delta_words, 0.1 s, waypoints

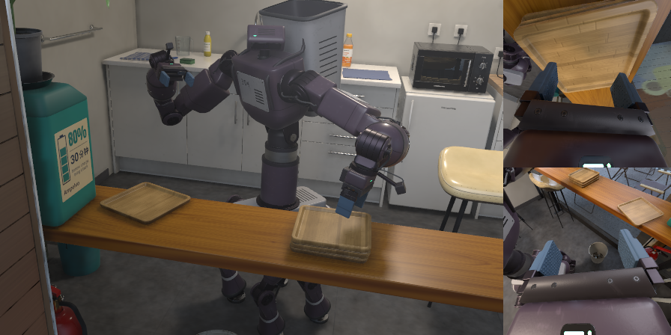R -259 408 1833, 54 28 -79, -80 -12 -59, 94. L 278 568 1146, -21 98 0, -52 -11 -84, 88. Camera 1574, 1 38 93, 100 -4 0

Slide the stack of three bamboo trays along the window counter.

R left 1 down 1 near 1 tipaway 0 L right 61 down 10 near 20 tipaway 3 ccw 11 tipright 4 open 5
